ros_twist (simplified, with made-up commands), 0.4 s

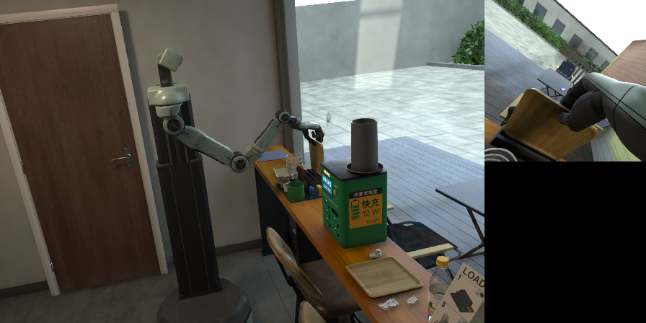R 36 769 254, -2 31 -95, 1 95 31, 2, tips 20 45 148, 30 66 150, 8 66 150, -14 51 68. Base. Camera 2092 13 881, -94 15 -31, 19 98 -11

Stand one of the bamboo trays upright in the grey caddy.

twist: {linear: {x: 0.000, y: 0.002, z: -0.017}, angular: {x: 0.00, y: 0.00, z: 0.00}}
gripper: {position: 0.000}
thumb: {thumb_x: 0.000, thumb_y: 0.000, thumb_z: 0.000}
index: {index_x: 0.000, index_y: 0.000, index_z: 0.000}
middle: {middle_x: 0.000, middle_y: 0.000, middle_z: 0.000}
ring: {ring_x: 0.000, ring_y: 0.000, ring_z: 0.000}
cmd_vel: {linear: {x: 0.000, y: 0.000}, angular: {z: 0.000}}
